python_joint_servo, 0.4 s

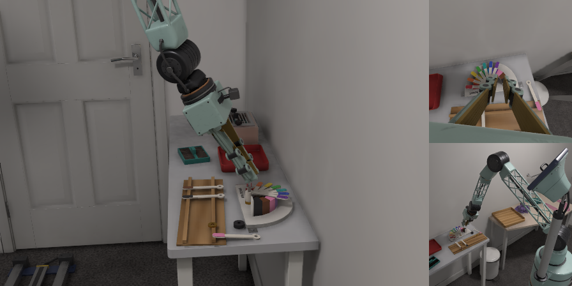R joints -14 48 112 41 -12 -11, 891 175 131, 50 -1 -87, -26 -96 -14, 18. Torso joints 220. Base. Camera 723 -995 649, 6 93 -35, 100 -8 -2
arm.servo_j([-0.252, 0.836, 1.955, 0.718, -0.203, -0.187])
arm.gripper.move(0.018)
torso.move(0.220)
base.move(0.000, 0.000, 0.000)

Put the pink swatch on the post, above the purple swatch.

arm.servo_j([-0.120, 0.861, 1.835, 0.392, 0.172, -0.066])
